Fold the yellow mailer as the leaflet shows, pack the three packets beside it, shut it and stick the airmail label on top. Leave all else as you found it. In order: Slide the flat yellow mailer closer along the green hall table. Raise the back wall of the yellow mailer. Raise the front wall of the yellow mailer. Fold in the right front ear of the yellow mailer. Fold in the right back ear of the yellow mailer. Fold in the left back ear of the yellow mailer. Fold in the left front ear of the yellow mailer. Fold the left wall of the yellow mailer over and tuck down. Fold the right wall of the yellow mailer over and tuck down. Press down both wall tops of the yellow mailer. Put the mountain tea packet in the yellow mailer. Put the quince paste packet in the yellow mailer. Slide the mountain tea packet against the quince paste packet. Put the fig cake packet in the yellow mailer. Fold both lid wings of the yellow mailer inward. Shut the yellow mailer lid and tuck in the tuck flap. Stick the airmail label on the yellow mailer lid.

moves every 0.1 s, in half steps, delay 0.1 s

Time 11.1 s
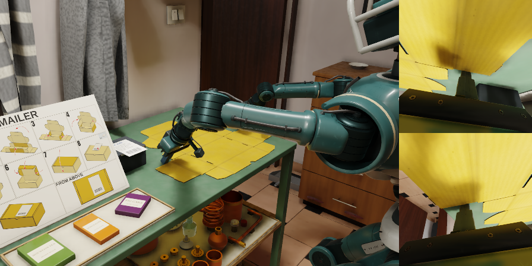C522 R545643625459584535436500424000e641593604 L473645540459584535435500424000e509567456

R567502445 L565504444
R567502443 L567504443e497512435
R565502444498502498500 L567504445500502500500
R560502450 L558504449
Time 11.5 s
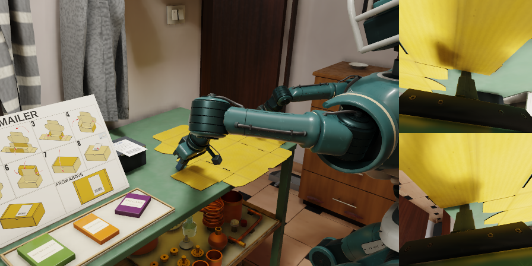C522 R559643613459584535435500424000e654593606 L488645528459584535435500424000e509566443

R550502458 L550504456
R536500468 L536502468
R524500478 L524502478
R512500490498500500500 L512502490
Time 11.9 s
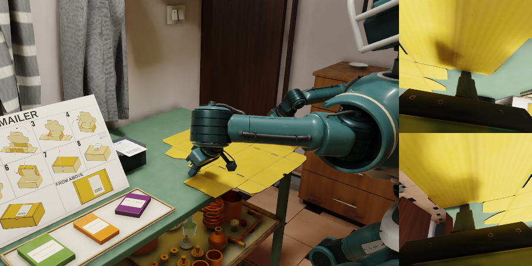C522 R569643604459584535435500424000e663593606 L497645519459584535435500424000e509568432

hold
hold
hold
hold
R486466512498498502513 L512472514498500498515
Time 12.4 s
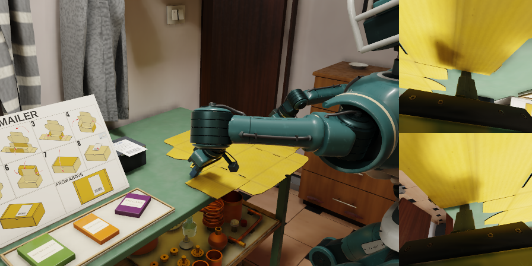C522 R570644603459585534435500424000e663593606 L498645519459584535435500424000e509568432

R474434520491498503527e490468508 L527446529498500498530e500468524
R475438514474494508500 L551452531498500498500e501468541
R479454504456488517528 L579478522495500495535e500482549
R482464499441482524500 L605490516493500493500e498484555
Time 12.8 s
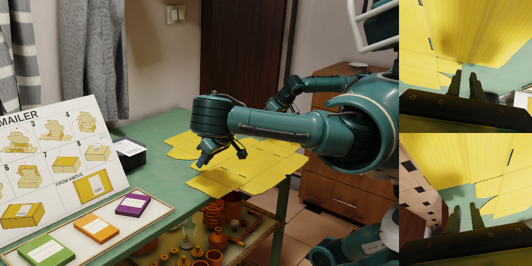C522 R565632606454586521438486423026e663588608 L507637524461586534435500424024e509563437

R483472495430478528524 L624494512492500488532e502482567
R482478497428480530500 L632496509490500488500
R482484501426480530519 L635498508490500488530
R479492504428480530500 L628500508490500488500
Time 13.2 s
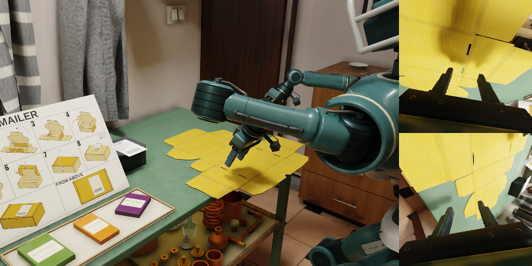C522 R561626606437572470458436436059e669590607 L535635527468591528435500424060e510560452

R478498508430480530518 L616500510492500490524e526494596
R478502508434480527500 L593500516495502493500e530496584
R480504511441482524512 L567502522497502495500e527502568
R484510509456488519500 L550520525e526514561
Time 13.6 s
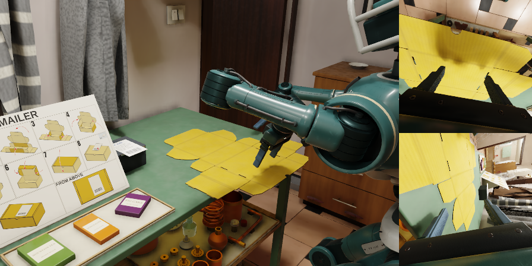C522 R556626608434531432483405474085e658603604 L558635530473594523434500425088e515559473

R491518505474494510500 L539540531
R496518501489498504500e472520485 L526550525
R498514500e488516490 L510546512
R493508493e497510493 L502534502
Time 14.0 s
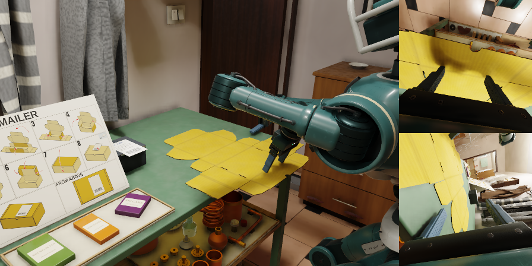C522 R555629609435513425492401490088e645609599 L565643535474594522434500424088e520564485

R483502481 L500522500
R465502457 L500514500
R444500435
R439498430
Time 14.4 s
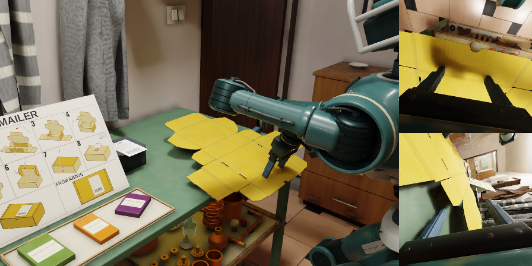C522 R549630602435513425491401490088e644611598 L565648535474594522434500425088e521567486

R444500435 L498500500
R463500457 L498488500
R483500481 L498470502502500502500
L494462509507500507500
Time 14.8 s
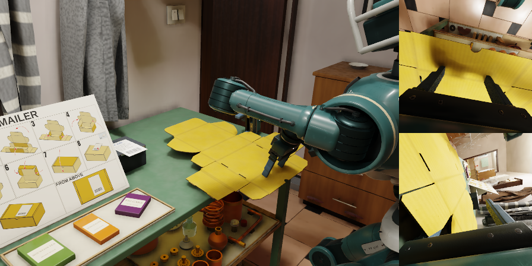C522 R538629590435514425491401490088e640615595 L565646535474594523434500425088e521567486

L486462520512500512500
L458472552525500529500e515476517
L427482591539500545500e525484533
L435492582534500538500e521500530
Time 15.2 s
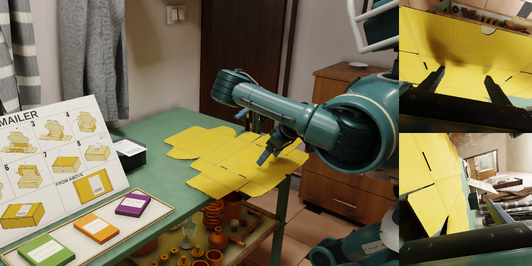C522 R538630590435514425491401490088e639615594 L558639544459584536434500425088e522562487

L466502543519500520500
R500498498 L489520514507500507500
L497536504
L500536502
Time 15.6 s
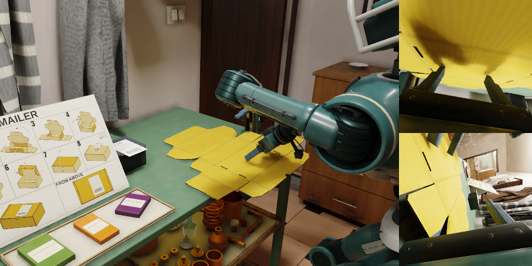C522 R538629590435514425491401490088e639615594 L551641553448572545434500424088e525563492

L500530500
L500528500
hold
hold
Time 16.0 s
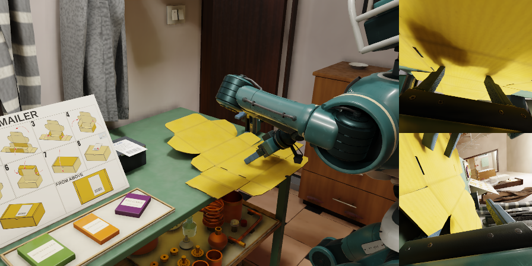C522 R539630590435514425491401489089e640615594 L551643553446570546435500424088e526567493

R506484491509486508504
R512474480522472514507e482472509
R519468475525470519500e487470514
R525468476521470522500
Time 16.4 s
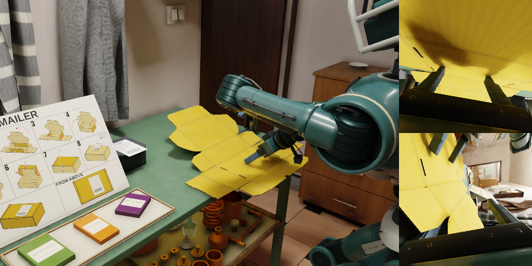C522 R540626587444519419500403477097e637612595 L551643553446570546435500424088e526567493

R529470477516474523500
R530472479512480522504
R532480479512482524500
R536488478514482527500
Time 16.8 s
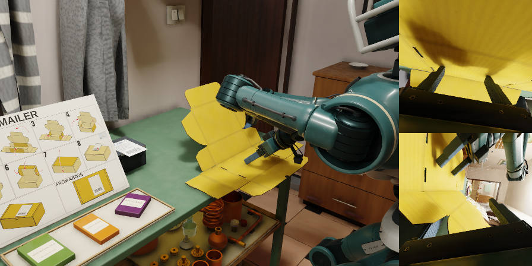C522 R547620582455521413522409466102e639609597 L551643553446570546435500424088e526567493

R539492476516482527500
R539494476516482527504
R539498476517482529500
R541504477521482530500
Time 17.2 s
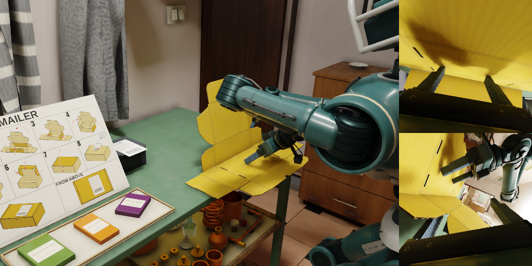C522 R555619577461524411546422459107e645611598 L551643553446570546435500424088e526567493

R541510477523480529500
R539518476525480529503e530500505
R534524480527482531500e532500504
R534530482529480533500e530504501
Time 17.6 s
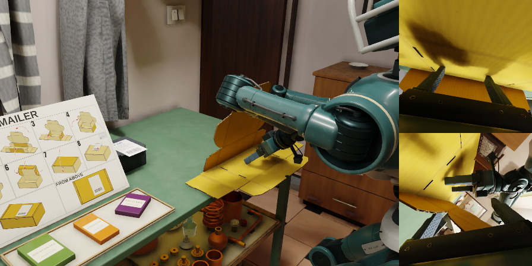C522 R563621571466532412569445453110e652613599 L551643553446570547434500424088e526567493

R533538484532476536500 L501524494
R533544487534476538500
R524540492527482529500
R515528495516488515494
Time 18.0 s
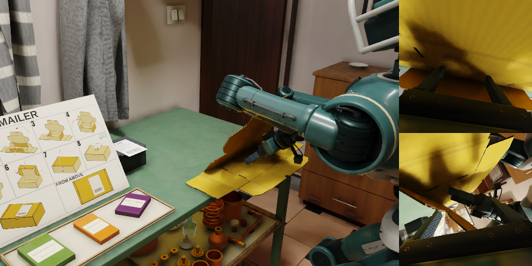C522 R570628568468544416588480456110e659614598 L551643553446570547434500425088e526567493

R500508502497500493500
R482488509479512472486
R462474522460524448500
R447468533449532434482
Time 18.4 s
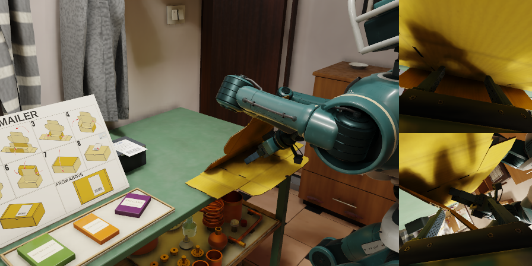C522 R567626569468541415584471454093e659614598 L551643553446570547434500424088e526567493

R441478546449534434500
R441490557454532439480e443482500
R456504565464526449500 L501524496495500493500
R475512573473522459483 L498524498492500490500
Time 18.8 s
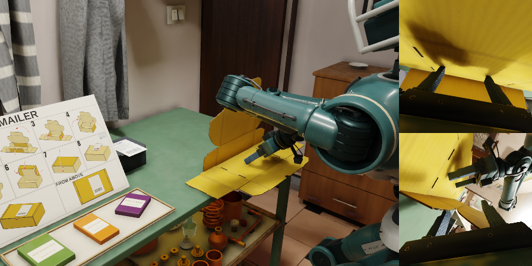C522 R556621580463525411548423459065e646612598 L551643553446570547434500425088e526567493

R504520580478522462500 L496526497481500478500e490496486
R534524585480524464487 L496526499471498467500
R561522570482530464500 L494524499468498464500
R578520540484536463488 L494524499468498464500
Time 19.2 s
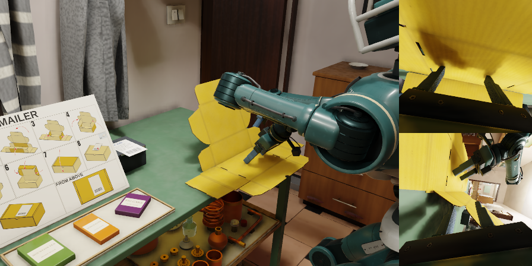C522 R560625597453521414517407468042e643609599 L551644553458583536435500424088e524565491

R583512492487532469500e647496510 L494522501470498464500
R582508451490524476488 L494522501471498467500
R588506426493518481500 L492522501471498467500
R596504415494512487488 L491522503469498466500
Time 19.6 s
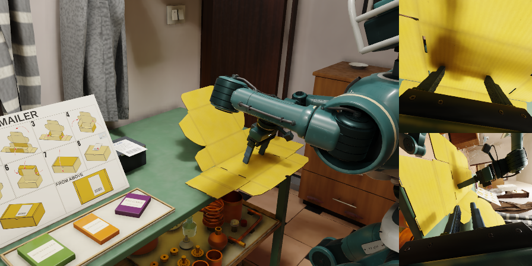C522 R578628592440526424489404476021e674608600 L551645554482597516435500424088e521566487

R599508412494508491500 L491520503476500473500
R594518417497504495488 L494520501487500483500
R589532424498500500500 L494518501493500493500
R577540434
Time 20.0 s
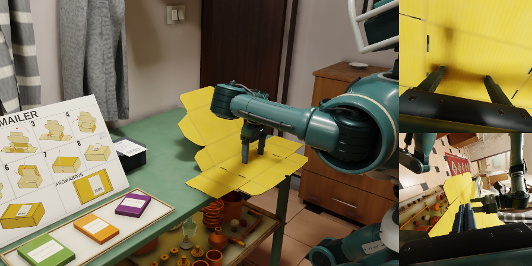C522 R600631573437528427482404479000e701594595 L550645554500600500435500424088e521571488

R543528463
R512510490
hold
R498502502
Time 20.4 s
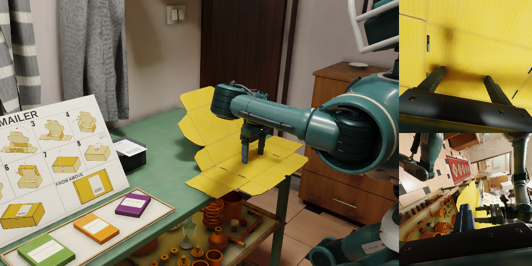C522 R608635566437527427482404479000e707585593 L550645554500600500435500424088e521571488

hold
hold
hold
R497502504
hold
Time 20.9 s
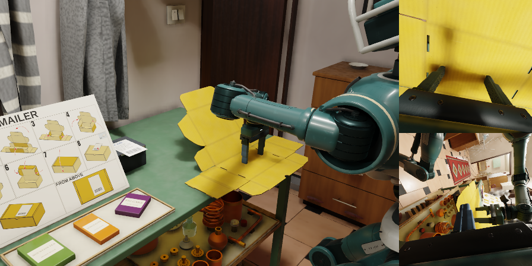C522 R608636566437527427482404479000e707586593 L550645554500600500435500424088e521571488

hold
hold
R498532500
R494562499498500502500e484546501
R490578498495500503500
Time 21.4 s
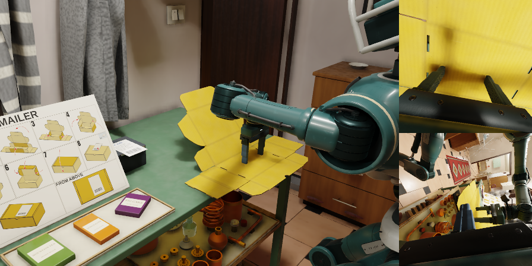C522 R608638567438527427482404479000e706588593 L550645554500600500435500424088e521571488

R485578493495500503500
R474554477
R461520459500502500500
R448502440
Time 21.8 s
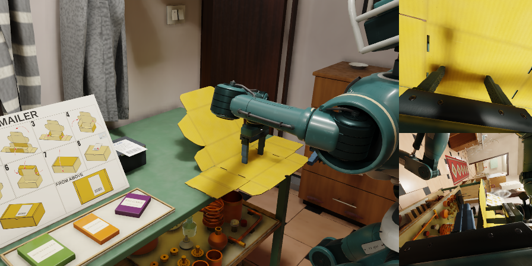C522 R604653564437523426485403482000e701602592 L550645554500600500435500424088e521571488

R441496431
R446490438
R460480452
R483464473
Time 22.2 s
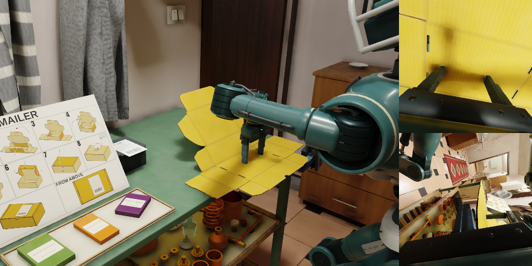C522 R592653550437524426485403482000e696610591 L550645554500600500435500424088e521571488

R498448489
R500444502e505464515
R493444507
R483446513
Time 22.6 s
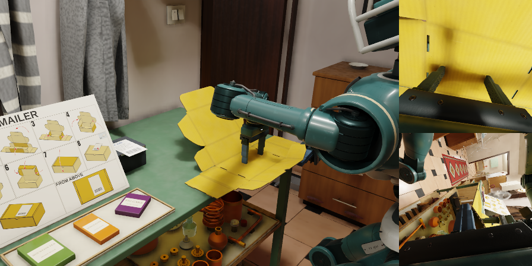C522 R590643547436524427484403482000e696606593 L550645554500600500435500424088e521571488

R474450520
R467458527
R462468530
R457480535500500500500
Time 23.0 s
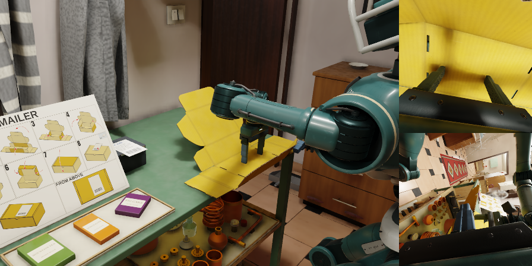C522 R585632550437524426484403482000e693603596 L550645554500600500435500424088e521571488

R455490539
R454504541
R454512541
R459520537
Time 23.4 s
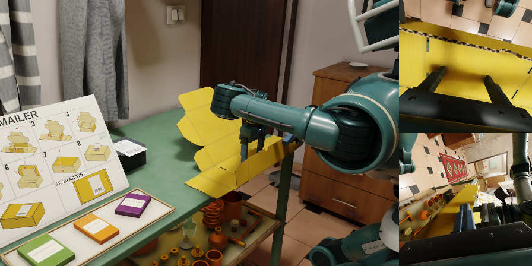C522 R575629559438524425485403482000e683608598 L550645554500600501435501424088e521571487

R470524529
R499510506 L503522496496500501500
R531490485e534476502
R556492480e555462500
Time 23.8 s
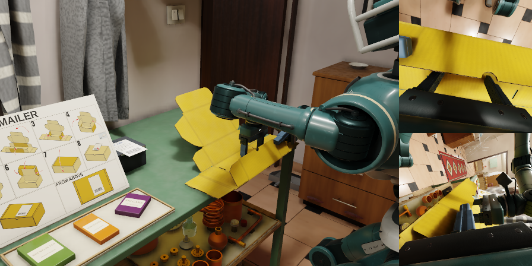C522 R573630561437523426485403482000e683608598 L549645554499600501435500424088e521571488

R568502484
R568514492505500497500
R562528497509500494500
R547548496517500483500
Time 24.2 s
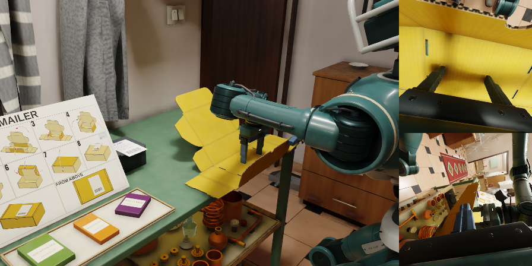C522 R585631558437525427484403481000e693601596 L549645554499600501435500424088e521571488

R533558496525498476500
R516540499519498485500
R504514501507500495500
R500502502
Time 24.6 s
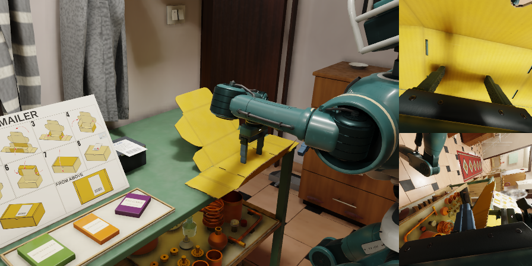C522 R593640558441543431472410467000e697596596 L549645554499600500435500424088e521571488

hold
R497502506
R488502524500494500500
R478498545500490500500
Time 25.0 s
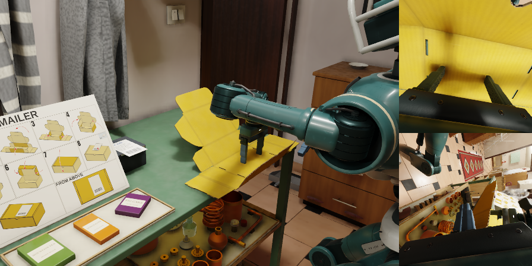C522 R593641558441544432472410467000e697596596 L549645554499600501435500424088e521571488

R472486546
R467474535
R463470528
R459472523
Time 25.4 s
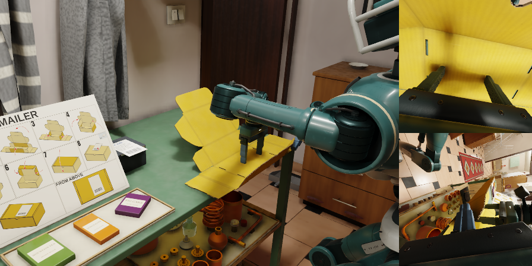C522 R587637567444543429473410466000e691600598 L549645554499600501435500424088e521571488

R453478512
R448486497
R448496483
R452504473
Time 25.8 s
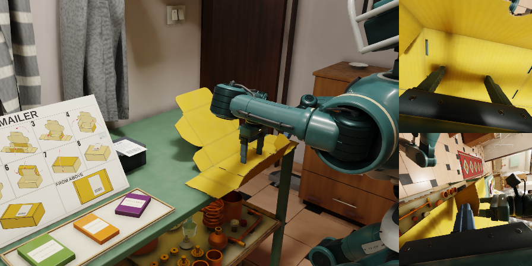C522 R577632569445543429473410466000e682603600 L549645554499600500435500424088e521571488

R462510465e465510504
R468516460e471510501
R478524453
R486528453
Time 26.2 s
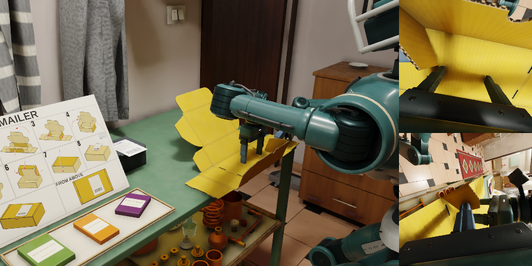C522 R568634562444543429473410466000e674607601 L549645554499600500435500424088e521571488

R494518477
R501504508
R512490549
R525482578
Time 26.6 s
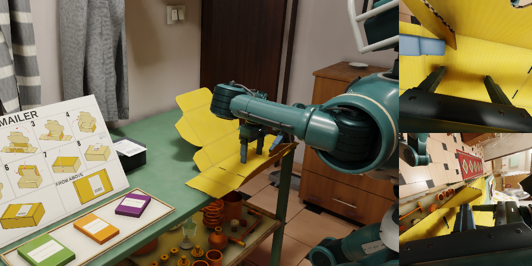C522 R567637557444543429473410466000e672609600 L549645554499600500435500424088e521571488

R533482587
R533486589
R518490605
R493496621500500498500
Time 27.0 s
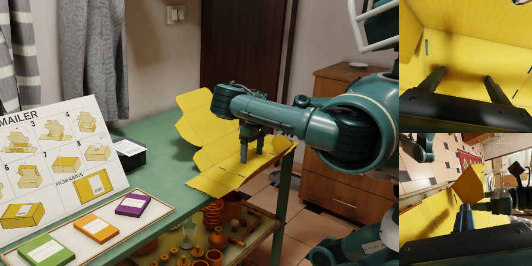C522 R573633575444543429473410466000e678605601 L549645554499600501435500424088e521571488

R454508612503500496500e421502512
R423518592505500497500e386504510
R412528574507500493500e374500500
R416536562510500492500e372492492
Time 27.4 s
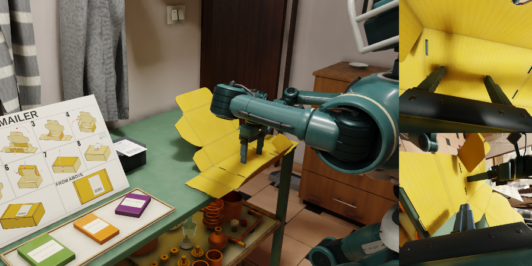C522 R566634599445545430472411465000e663605603 L549645554499600500435500424088e521571488

R426534538509500494500
R443526498
R457518468
R463510455500502502500
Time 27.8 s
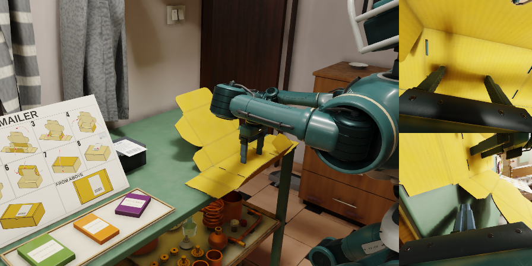C522 R551640606447550432469414460000e640604600 L549645554499600500435500424088e521571488

R482502454495500505500
R516490466491500506500
R538476478491502506500
R536466478493500505500
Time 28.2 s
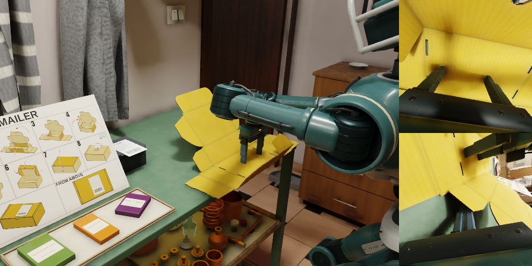C522 R549640597445546430472411464000e647609600 L549645554499600500435500424088e521571488

R525462472e547488512
R517466462
R508472455500500500500
R497484451
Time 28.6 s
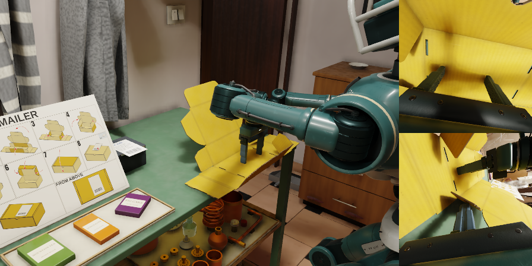C522 R554633591444544429473410466000e655607602 L549645554499600500435500424088e521571488

R487496449
R478506451
R472516454
R465526459
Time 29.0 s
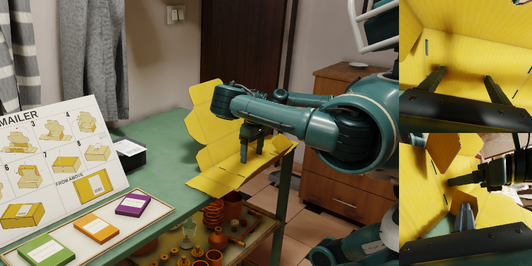C522 R552631580444544430473410466000e656608601 L549645554499600500435500424088e521571488

R467528470
R475524483
R498510500
R536488525
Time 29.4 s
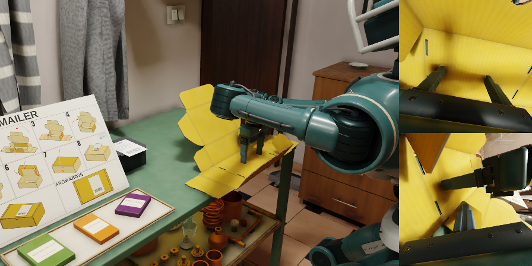C522 R545636573444544429473410466000e650611599 L549645554499600500435500424088e521571488

R561476545e558478516
R563476558e554474516
R546484551
R522494526
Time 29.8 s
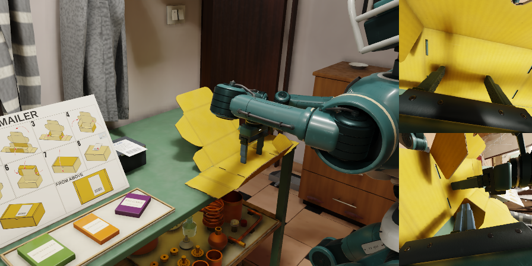C522 R556632581444544429473410466000e660608601 L549645554499600501435500424088e521571488

hold
hold
hold
R538482501514500488513 L501488494e499484496
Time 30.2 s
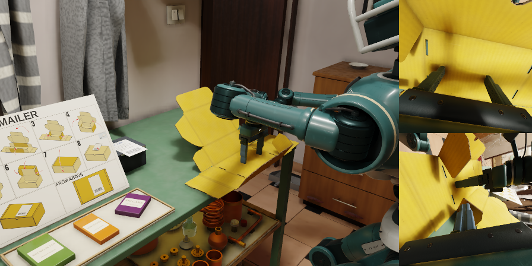C522 R559631584444543429473410466000e662607602 L549645554499600500435500424088e521571488

R575464501531500475526 L496462487500500498484
R567456500540500470500 L479448470507500495500
R536460494542498467529 L459456446512498490471
R502466480543498465500 L435466419522498481500
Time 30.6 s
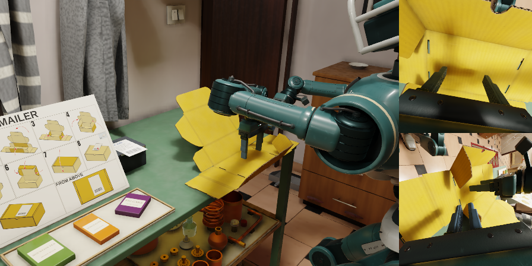C522 R570625584452564440461423450018e670597605 L547638551501600502435502424076e518567482

R481468468542500467524 L422470399529496475473e448510314
R468474460542500469500 L421476395533496471500
R463482457540500470518 L426484404536496470476
R458496452535500474500 L430494423538498466500
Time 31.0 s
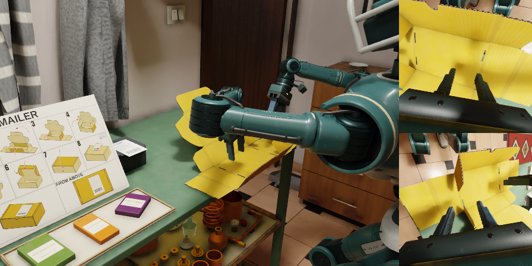C522 R568618578472589465445455430051e655587608 L532632530518596523440529426040e508569445

R453508445533500475516 L433500441543500463478
R446522438529498477500e377470458 L432502462547500462500
R442532435526498480516 L429502479547500464484
R451540443521500485500 L433504502533500475500
